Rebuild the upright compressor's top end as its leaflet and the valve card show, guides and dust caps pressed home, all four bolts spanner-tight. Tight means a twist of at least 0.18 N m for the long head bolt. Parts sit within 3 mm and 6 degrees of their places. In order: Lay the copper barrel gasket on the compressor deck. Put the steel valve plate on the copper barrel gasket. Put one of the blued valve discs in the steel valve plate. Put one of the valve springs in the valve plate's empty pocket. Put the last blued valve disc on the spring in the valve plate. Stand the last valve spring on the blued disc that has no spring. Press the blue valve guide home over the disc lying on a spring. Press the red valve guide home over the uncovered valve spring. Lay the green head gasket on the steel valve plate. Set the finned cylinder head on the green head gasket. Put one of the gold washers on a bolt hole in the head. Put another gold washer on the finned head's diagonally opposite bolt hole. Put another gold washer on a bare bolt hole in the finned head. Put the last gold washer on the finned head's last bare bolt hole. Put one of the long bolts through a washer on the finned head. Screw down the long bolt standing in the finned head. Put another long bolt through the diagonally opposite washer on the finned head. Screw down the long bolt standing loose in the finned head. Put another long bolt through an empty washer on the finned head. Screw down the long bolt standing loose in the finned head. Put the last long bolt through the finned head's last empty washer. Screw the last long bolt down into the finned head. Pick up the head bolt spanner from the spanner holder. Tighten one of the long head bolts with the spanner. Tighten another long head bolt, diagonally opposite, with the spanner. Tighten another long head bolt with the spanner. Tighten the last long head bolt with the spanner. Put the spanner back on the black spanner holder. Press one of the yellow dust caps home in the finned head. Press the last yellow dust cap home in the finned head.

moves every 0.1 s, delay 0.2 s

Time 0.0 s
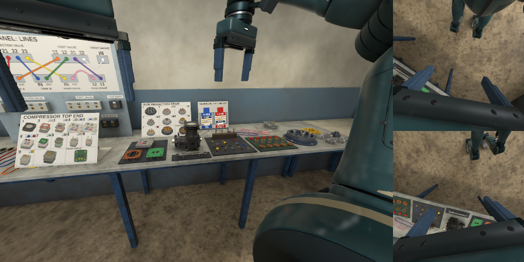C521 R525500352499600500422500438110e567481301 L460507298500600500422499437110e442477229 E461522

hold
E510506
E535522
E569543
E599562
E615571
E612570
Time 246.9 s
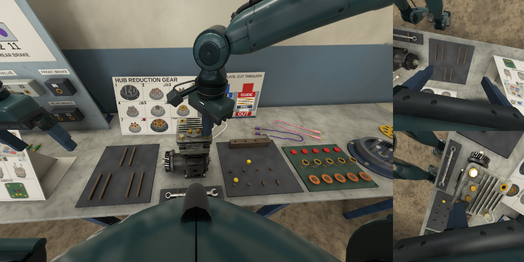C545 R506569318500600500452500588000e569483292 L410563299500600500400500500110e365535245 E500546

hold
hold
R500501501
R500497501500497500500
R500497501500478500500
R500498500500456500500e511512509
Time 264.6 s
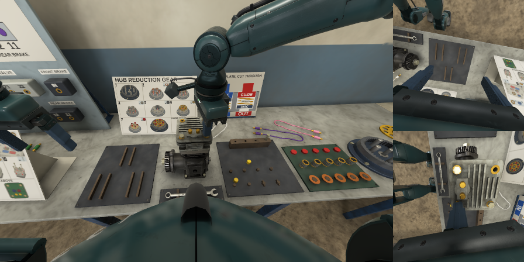C545 R506570318500600501483499599000e573488295 L410562299500600500400500500110e365535245 E500546

hold
R501493499
R503482501499498500524
R514477507500487500500
R527481513500474500500
R535490517500466500500e532513498
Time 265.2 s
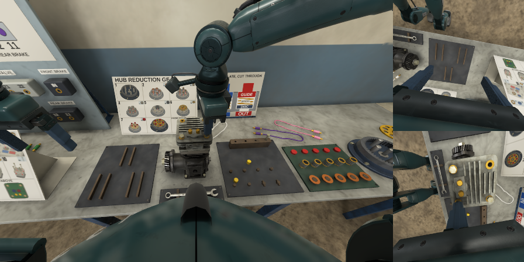C545 R507565319500600500482500598007e576487293 L410562298500600500400500500110e365535244 E500546

R538498519500463500500e532516498
R537504518500461500500e530519499
R536507518500461500500e528521499
R536511518500461499500e525522499
R535515517500461499500e523522498
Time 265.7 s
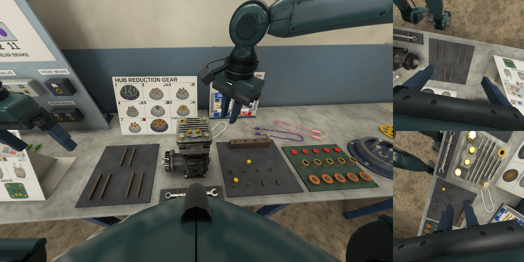C545 R526563328499600500427499568024e593497292 L410563298500600500400500500110e365535244 E500546

R533520516500461500500e521522498
R532523516500461500500e519522498
R532524516500461500500e517521498
R532524516500461500500
R532524515501461500500
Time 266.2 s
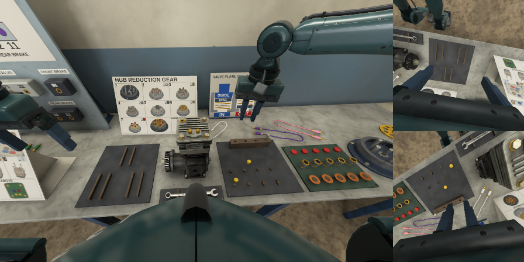C545 R544572337500600500400500504024e604508291 L410562298500600500400500500110e365535245 E500546

R532525516501461500500
R532525516500461500500e510516497
R532524516500461499500
R532524516501461499500
R532524515501461500500
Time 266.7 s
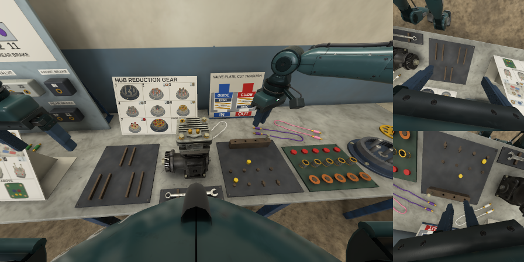C545 R561585345500600500422499438024e610518290 L410563298500600500400500500110e365535244 E500546

R532524516500461500500
R531525516500461500500e502513501
R529527515500463500500e501512501
R526527513501468500500e500514503
R517526508501479500500e500513502
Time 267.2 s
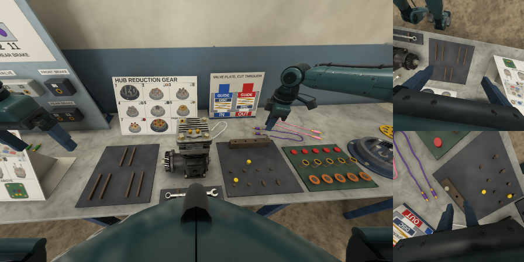C545 R577598354500600500480499402024e613527290 L410563298500600500400500500110e365535244 E500546

R508523503
R502513501500497499500
R500504501
hold
hold
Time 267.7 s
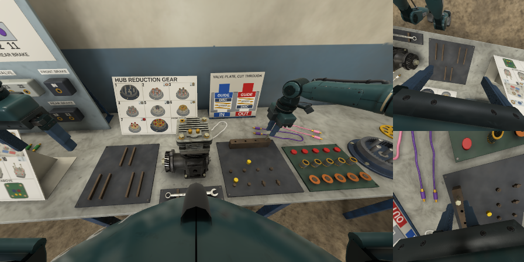C545 R584609357500600500506500400024e612531291 L410562298500600500400500500110e365535244 E500546

R499504500
R499509500500499500500
R500511500
R500509500
R500505500
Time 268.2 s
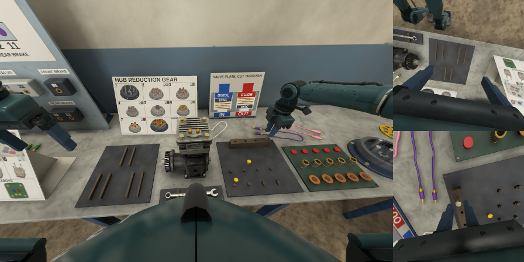C545 R583612357500600500507500400024e612532292 L410562298500600500400500500110e365535244 E500546

hold
R500500500
hold
R500500500500500500476
hold
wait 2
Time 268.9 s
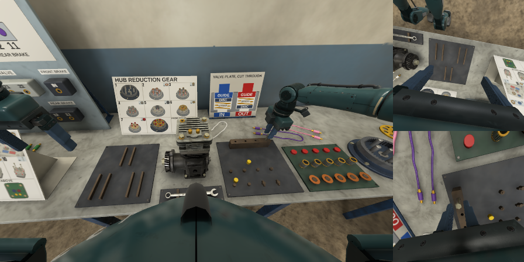C545 R583613357500600500507500400015e612533292 L410562298500600500400500500110e365535244 E500546

hold
hold
R500488500
R499475500
R497463500500498500500e503483494
R493457499500495500500e502480494
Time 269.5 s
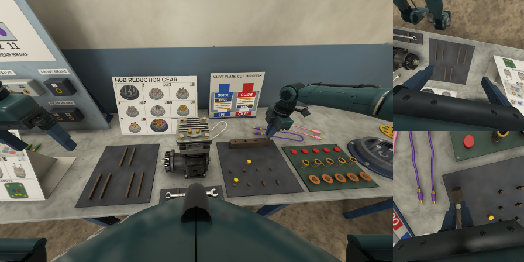C545 R583610357500600500507500400012e612531291 L410562298500600500400500500110e365535244 E500546

R484455497500489501500e499481498
R475457494500483501500e497484500
R467460493500477500500e492483504
R461463492500473500500
R458464492499471500500
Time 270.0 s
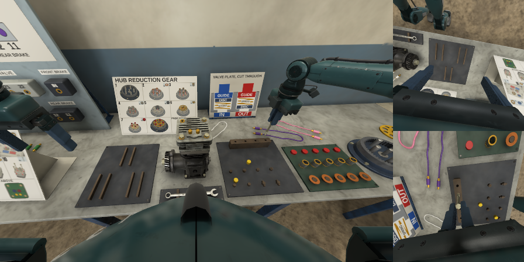C545 R577590355500600501522501403012e612524289 L410563298500600500400500500110e365535244 E500546

R458464491499471500500
R458464491500471500500
R458465491500471500500e480482510
R458465492500471500500e477480510
R458464492500471500500
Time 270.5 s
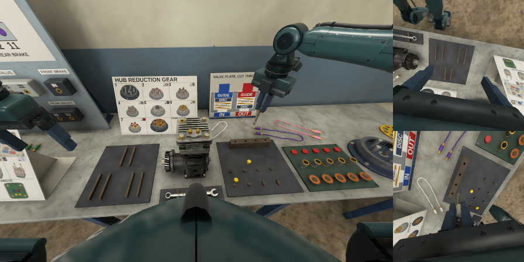C545 R554569350500600500572500430012e603513295 L410562298500600500400500500110e365535245 E500546

R457465491500471501500
R456467491500470501500
R454472491500470500500e468486511
R451478490500470500500e464487511
R448487489500470500500e462492512
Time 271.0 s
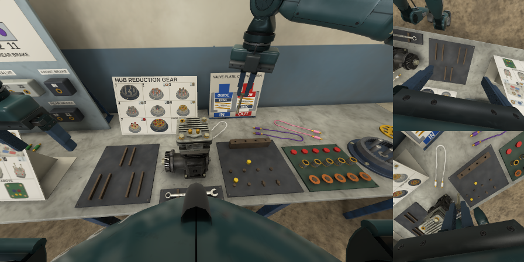C545 R533552346500600500596500472012e592507299 L410562298500600500400500500110e365535245 E500546

R446493489500470500500e461496511
R445497489500470500500e459499511
R446500488500471501500e458500509
R448502489500472501500
R453504490500475501500
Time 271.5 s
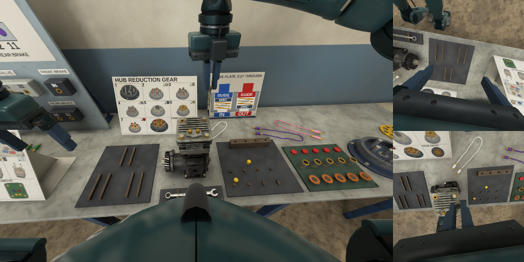C545 R503545339501600500595499532012e566503306 L410563298500600500400500500110e365535244 E500546

R469511494500484500500
R486516497500493500500
R497512499
R500505500
hold
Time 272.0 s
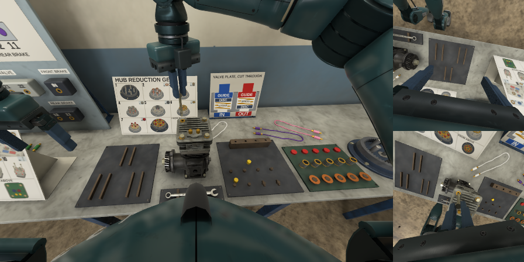C545 R486550335500600500581500559012e555506308 L410562298500600500400500500110e365535244 E500546

hold
R502503499
R503506498
R502507499
R501506500500499500500e502499500
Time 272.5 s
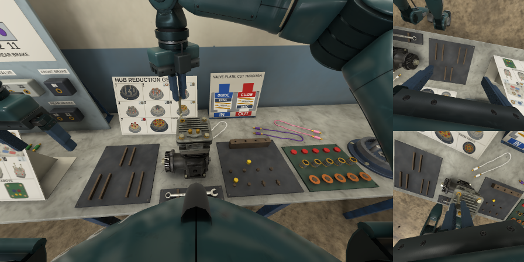C545 R487552335500600500581500559012e556507309 L410562298500600500400500500110e365535244 E500546

R500504500
hold
hold
hold
hold
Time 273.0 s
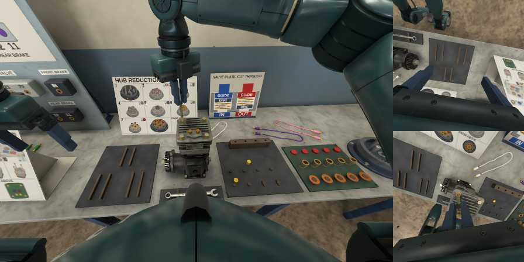C545 R487554335500600500580500560012e557507309 L410563298500600500400500500110e365535244 E500546

hold
hold
R499500501
hold
hold
R500501500
R500502500
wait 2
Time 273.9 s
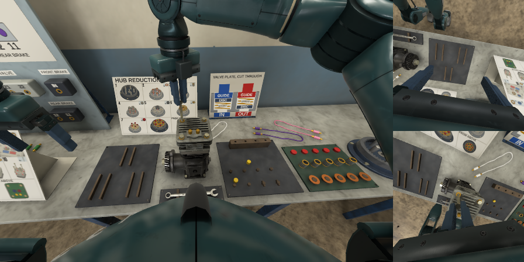C545 R487554335500600500580500560012e556508309 L410563298500600500400500500110e365535244 E500546

hold
R500511500
R500523501
R500531501
R500532501
R500527501e502510503
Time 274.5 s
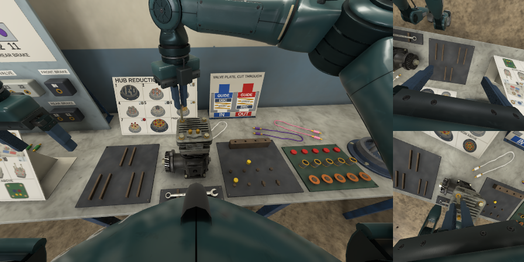C545 R487559335500600500580500560012e557510310 L410563298500600500400500500110e365535244 E500546

R500519501
R500509501
hold
hold
R500502501501524500500
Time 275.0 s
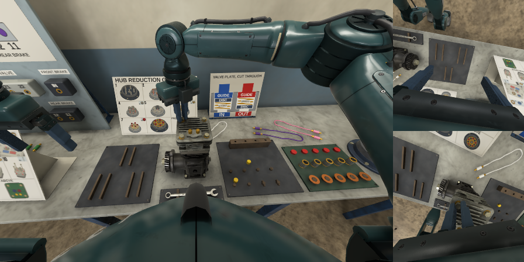C545 R487570335500600500580500560012e558515312 L410563299500600500400500500110e365535245 E500546

R500502501501547500500e500494498
R500502501500557500500e499491497
R500502501500558500500
R500502501500558500500e498489496
R501502501500558500500
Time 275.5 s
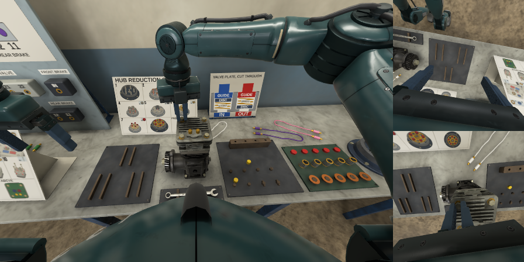C545 R486570335500600500600500500012e558512311 L410563299500600500400500500110e365535245 E500546

R501502501500558500500e497489496
R501502501500558500500
R501503501500558499500e496489495
R501503501500559499500
R501503501500559499500e494489495
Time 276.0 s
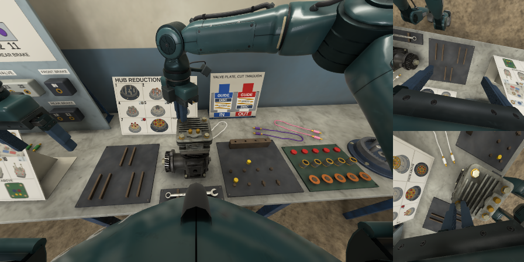C545 R486570335499600500551501414012e556506308 L410563298500600500400500500110e365535245 E500546

R501503501500558500500
R502503501500558500500e494486493
R502503501499558500500
R502503500499558499500
R502503500500558499500e491487492
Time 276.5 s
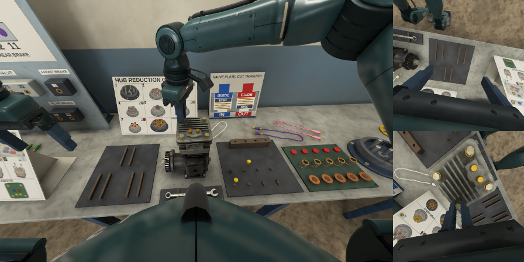C545 R486570336499600501451500413012e554500305 L410563299500600500400500500110e365535245 E500546

R501503500500559499500
R501502500499559499500
R501502500499558500500
R501502500500558500500e498499499
R501502500500558499500
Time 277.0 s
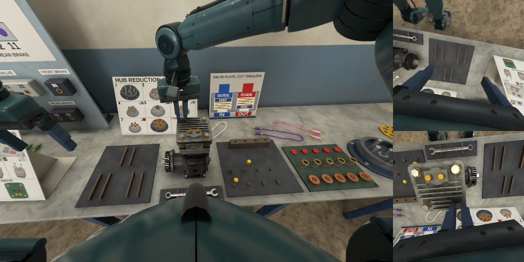C545 R486570336500600500400500500012e550494301 L410562298500600500400500500110e365535245 E500546

R501502500500558500500e499501501
R501502500500558500500e500501502
R501502500500555500500
R500502500500535500500
R500502500500514500500
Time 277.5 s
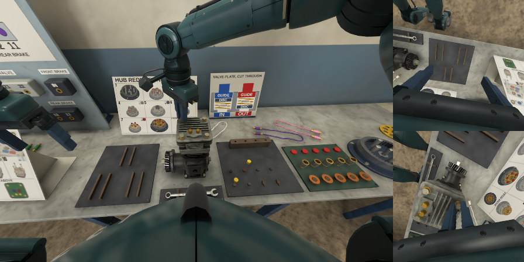C545 R487570336500600501441499580012e550494301 L410562299500600500400500500110e365535245 E500546

hold
hold
R500500500
hold
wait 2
R500500500500500500510
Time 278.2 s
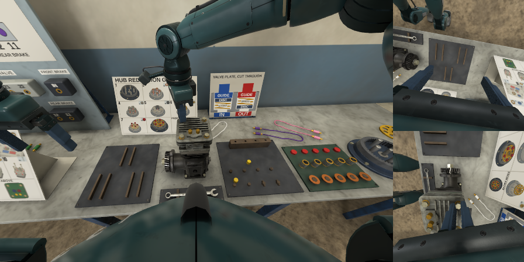C545 R486570335500600501469499595012e550493300 L410563298500600500400500500110e365535244 E500546

R500500500500500500507
hold
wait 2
R500498500
R500495500500498500500
R500495501500481500500
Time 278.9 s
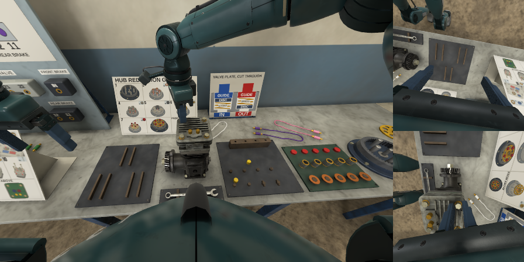C545 R487570335500600501468499595019e550493300 L410563298500600500400500500110e365535244 E500546

R500497500500459500481
R500500500500446500500e507512509
R500500500500443500500
R500500500500443499500e505513508
R500500501500443500500
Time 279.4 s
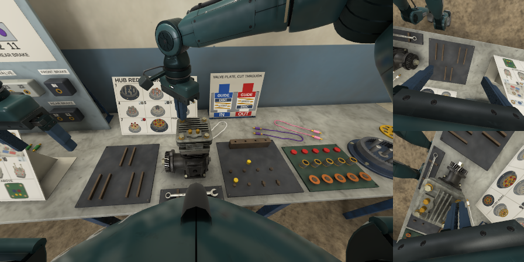C545 R487569335500600500415499552000e553497304 L410563298500600500400500500110e365535244 E500546

R500500500500442500500e505511506
R500500500500442500500
R500500500500443500500
R500501500500443500500e503512506
R500501500500442500500
